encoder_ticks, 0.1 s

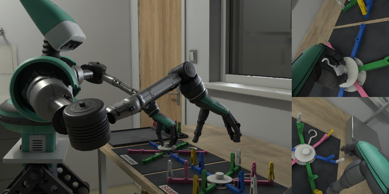R joints 63 66 -47 111 -120 79 -142, 524 -285 186, 0 0 -100, 100 0 0, 96, tips 15 -12 123, 21 106 124, 4 106 125, -13 107 122, -28 104 102. L joints 102 66 -116 119 58 -40 39, 472 181 49, 3 1 -100, -87 49 -2, 20, tips 15 -28 124, 24 -62 125, 6 -64 125, -10 -43 56, -22 -42 50. Torso joints 300. Base. Camera 187 -1243 441, 14 98 -13, 99 -14 -2
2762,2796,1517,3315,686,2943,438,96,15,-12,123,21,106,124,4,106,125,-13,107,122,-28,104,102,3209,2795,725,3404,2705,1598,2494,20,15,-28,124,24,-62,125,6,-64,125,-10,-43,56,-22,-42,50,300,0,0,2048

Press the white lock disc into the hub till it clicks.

2762,2796,1517,3315,686,2942,438,96,15,-12,123,21,106,124,4,106,125,-13,107,122,-28,104,102,3197,2791,724,3399,2690,1607,2503,6,16,-39,121,23,-56,124,6,-60,124,-10,-43,56,-21,-41,51,300,0,0,2048
